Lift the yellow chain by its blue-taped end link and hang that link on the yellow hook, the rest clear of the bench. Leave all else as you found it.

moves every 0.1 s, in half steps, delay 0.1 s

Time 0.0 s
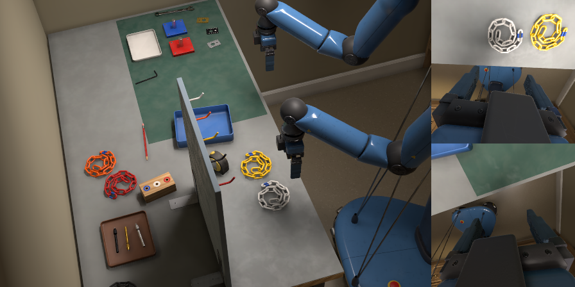C550 R520865652500600500488500599094e589831619 L532869537500600500488500599094e604832509

hold
B499501504
B496502514
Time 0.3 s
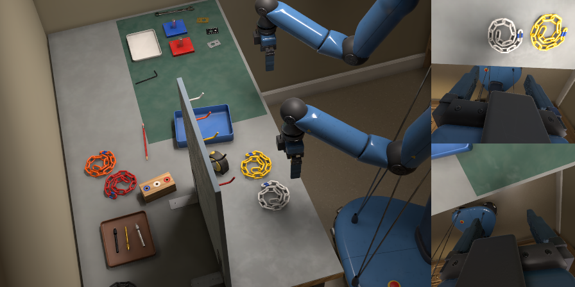C550 R520865651500600500488500599094e589831619 L532869537500600500487500599094e604832509

B492503527
B489505539
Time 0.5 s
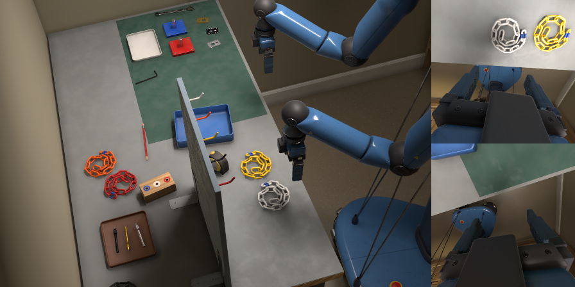C550 R518865648500600500485500599094e589831618 L534869534500600500485500599094e605832508

B486506550
B483507559
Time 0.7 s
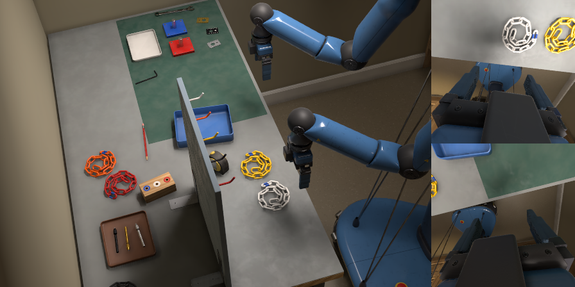C550 R515865638500600500478500598094e587831614 L538869525500600500478501598094e611832505

B480508566
B479508570
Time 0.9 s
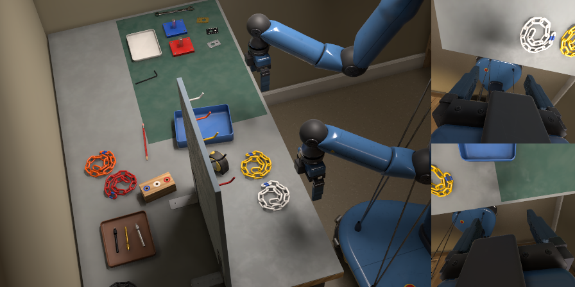C550 R511865619500600500467500594094e586831603 L548869510500600500466500594094e624832499

B479508573
B479508572
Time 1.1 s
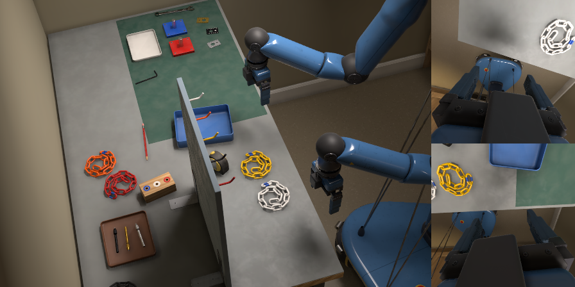C550 R510865606500600500459500591094e586831599 L556869501500600500458500591094e630832497

B480508568
B482507562
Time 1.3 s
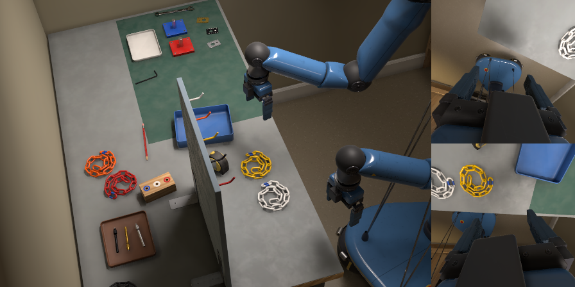C550 R510864589500600500449500586094e586831590 L567869490500600500449500586094e641832494

B485506554
B488505544
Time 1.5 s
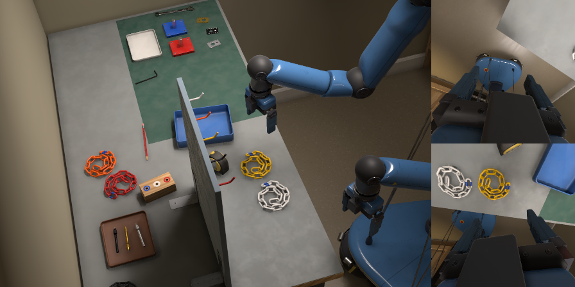C550 R512864572500600500439500580094e587831580 L580869480500600500439500579094e656832493

B491504532
B494502519
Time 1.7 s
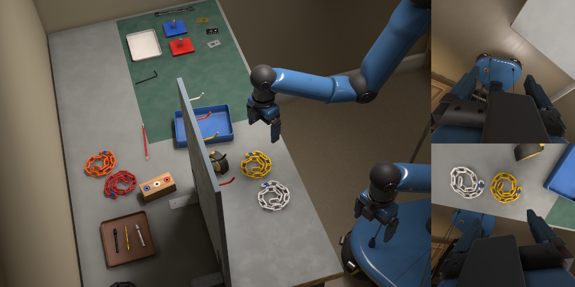C550 R513864565500600500435500576094e588831576 L586869476500600500435500576094e661832492

hold
hold
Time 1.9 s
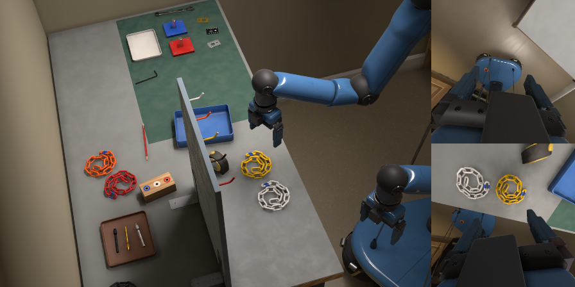C550 R514864563500600500434500575094e588831575 L588869475500600500434500575094e662832493

hold
hold
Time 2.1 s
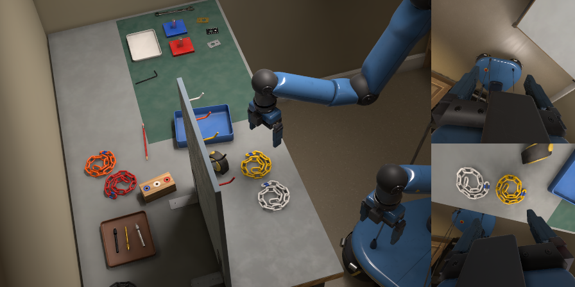C550 R513865563500600500434500575094e588831575 L587869476500600500434500575094e662832493

hold
hold
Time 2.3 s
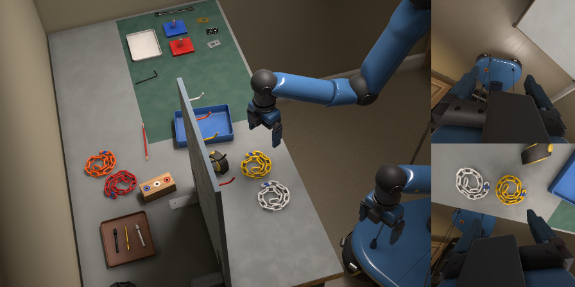C550 R513865563500600500434500575094e588831575 L587869476500600500434500575094e662832493

R482514516500508500460
R459532534500518500460
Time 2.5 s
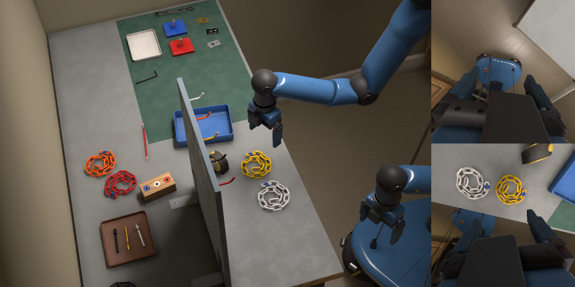C550 R512866565500600500436500577094e587830576 L588869476500600500434500575094e662832493

R441556550500528500460
R431580556500534500500
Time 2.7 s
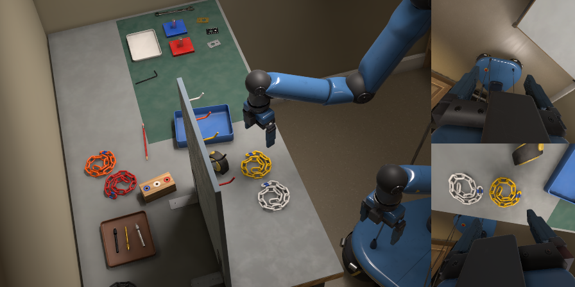C550 R507870568500600500442500581094e586830576 L588869476500600500434500575094e662832493

R435598553501538503500
R448604545501538503460
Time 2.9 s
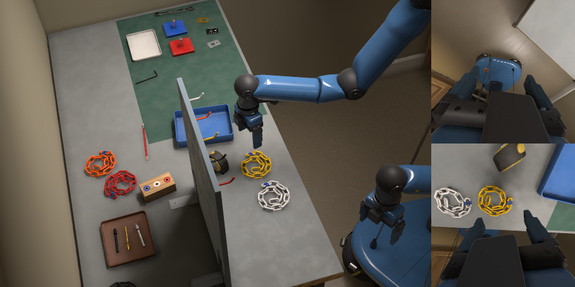C550 R500880575501600500454501589074e580827578 L587869476500600500434500575094e662832493

R466588529501530503461
R480564516501522503500
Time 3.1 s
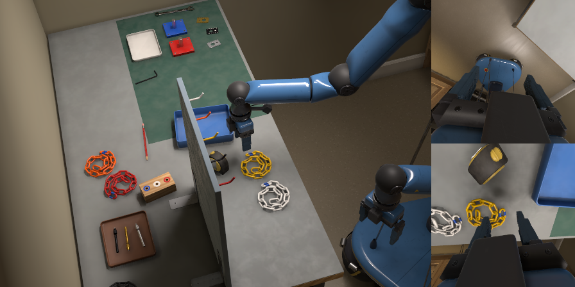C550 R495892579501600500467501594054e575824580 L587869476500600500434500575094e662832493

R492534507501512503500
hold
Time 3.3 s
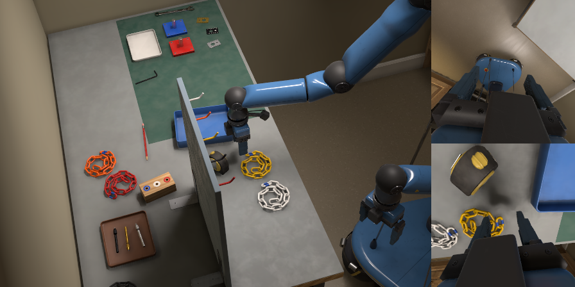C550 R493898580501600500473500596052e571822581 L587869476500600500434500575094e662832493

hold
hold
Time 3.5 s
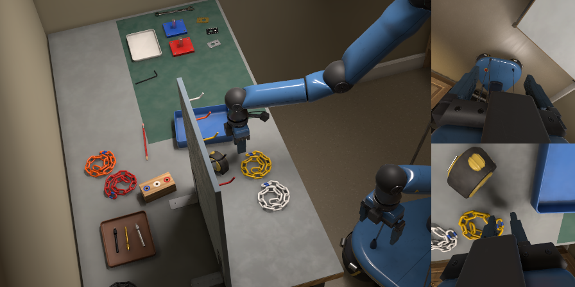C550 R493898581500600500474500597028e571822581 L587869476500600500434500575094e662832493

hold
R500500500
hold
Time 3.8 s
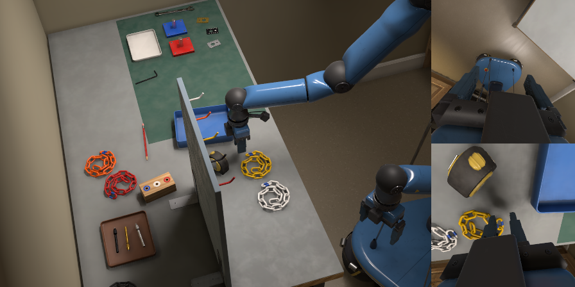C550 R493898580500600500474500597028e571822581 L587869476500600500434500575094e662832493

hold
hold
R498526495
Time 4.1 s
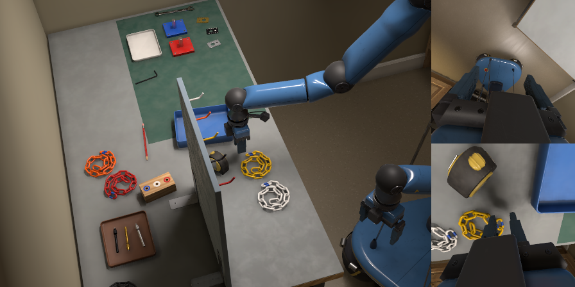C550 R493898580500600500474500597028e571822581 L587869476500600500434500575094e662832493

R498550492500498500500
R498542495
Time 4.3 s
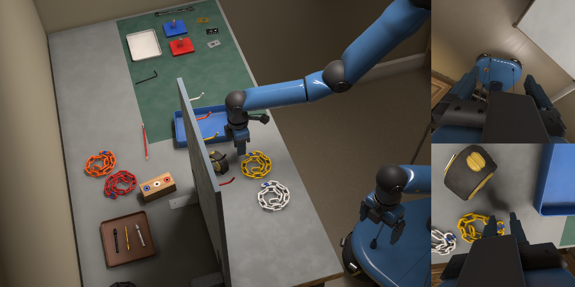C550 R493902580500600500474500596028e570821580 L587869476500600500434500575094e662832493

R499520497
R503506490
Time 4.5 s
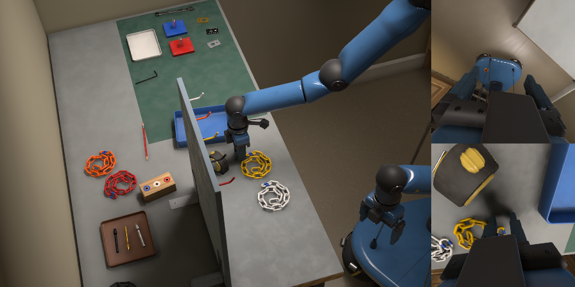C550 R492906579500600500473500596028e567819580 L587869476500600500434500575094e662832493

R507500483
R510498482
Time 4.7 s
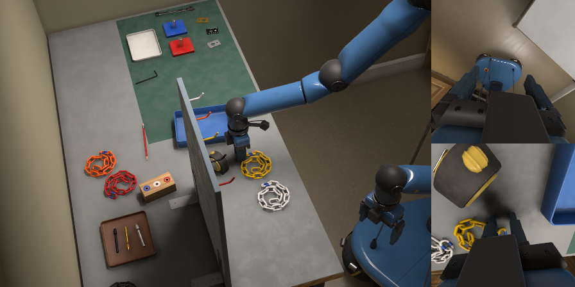C550 R493907577500600500473500596028e568820579 L587869476500600500434500575094e662832493

R509500487
R513500500
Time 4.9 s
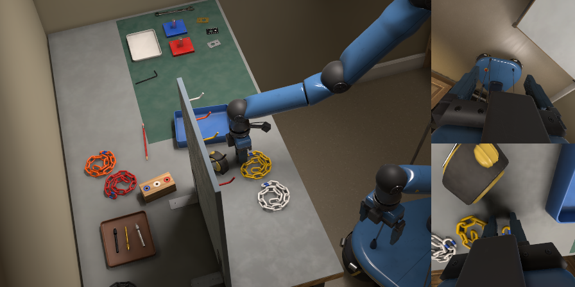C550 R494906576500600500473500596028e569820579 L587869476500600500434500575094e662832493

R518500512
R524500515
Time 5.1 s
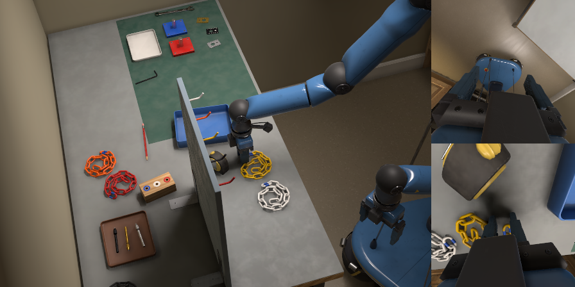C550 R496907577500600500473500596028e572822579 L587869476500600500434500575094e662832493

R527498510
R519500506
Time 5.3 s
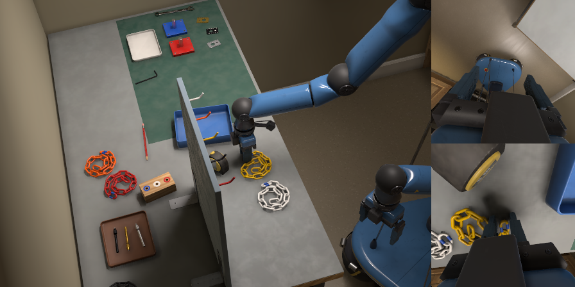C550 R498907578500600500473500596028e574824580 L587869476500600500434500575094e662832493

R506500501
hold
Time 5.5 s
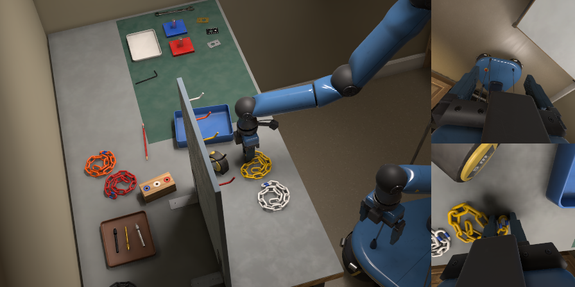C550 R500907579500600500473500596028e577825580 L587869476500600500434500575094e662832493

hold
hold
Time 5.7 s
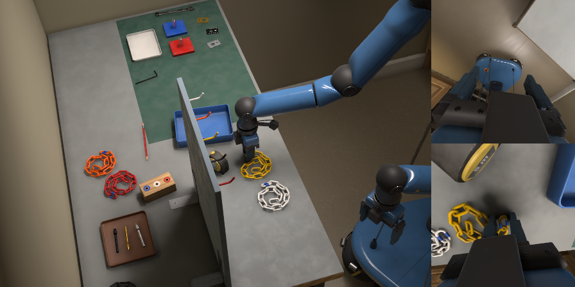C550 R500907578500600500473500596028e577825580 L587869476500600500434500575094e662832493

hold
R503498499492502498500
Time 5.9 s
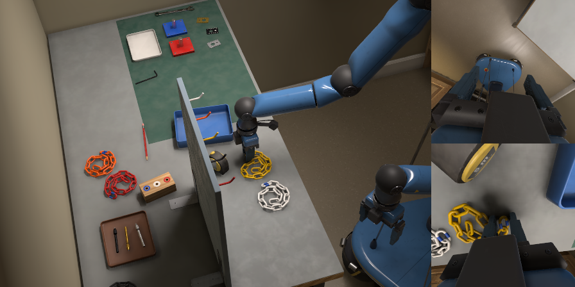C550 R500907578500600500473500596028e577825580 L587869476500600500434500575094e662832493

R505498498486502497497
R503500499490502497500
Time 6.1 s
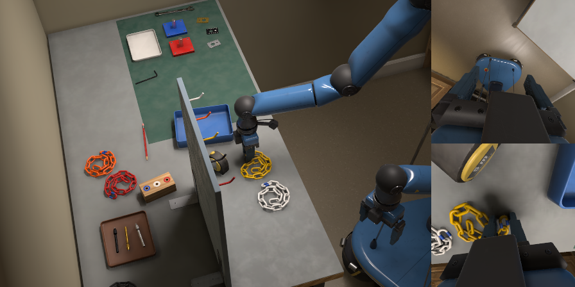C550 R500906578501600495474505596028e576825581 L587869476500600500434500575094e662832493

hold
hold
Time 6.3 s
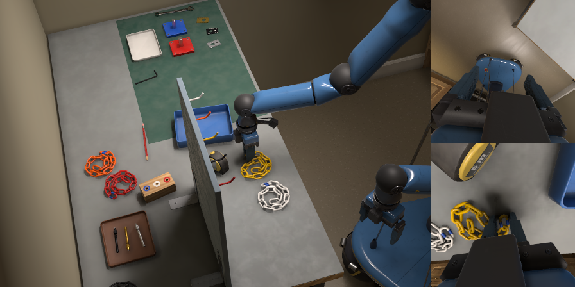C550 R500906578502600493474507596028e576825581 L587869476500600500434500575094e662832493

hold
R503498499500500500497
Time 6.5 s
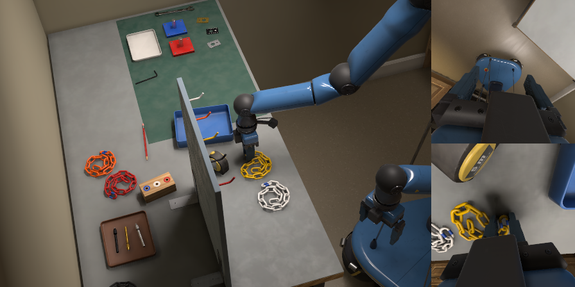C550 R500907578502600493474507596025e576825581 L587869476500600500434500575094e662832493

hold
R500500500500500500497
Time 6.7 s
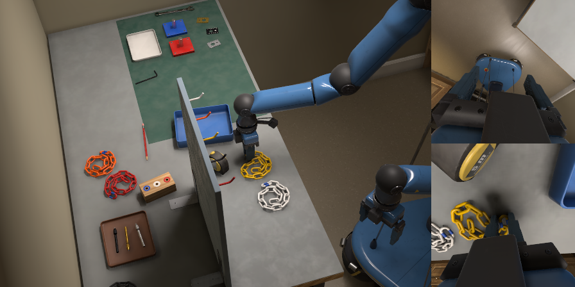C550 R500906578502600493475507596022e576825581 L587869476500600500434500575094e662832493

hold
R500500500500500500497
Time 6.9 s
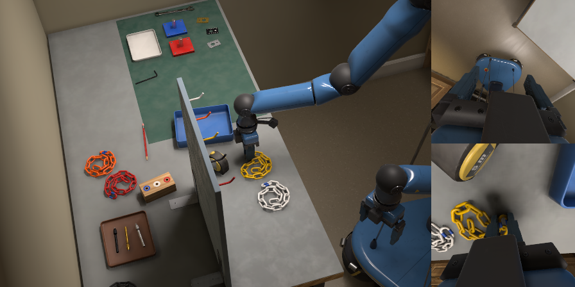C550 R500906578502600493475507596020e576825581 L587869476500600500434500575094e662832493

hold
hold
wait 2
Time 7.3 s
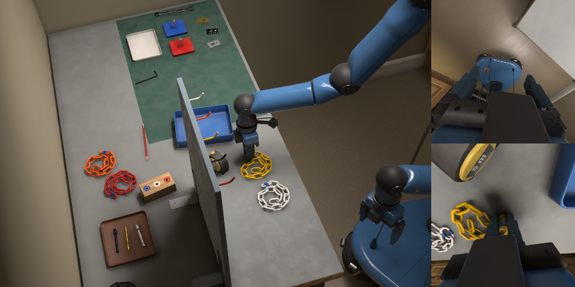C550 R500906578502600493475507596019e576825581 L587869476500600500434500575094e662832493

R500498500
R500482500
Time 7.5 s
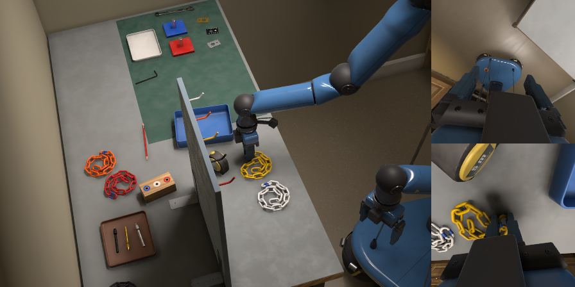C550 R500906578502600493475507596019e576825581 L587869476500600500434500575094e662832493

R500460500500500504500
R501428498500500512500
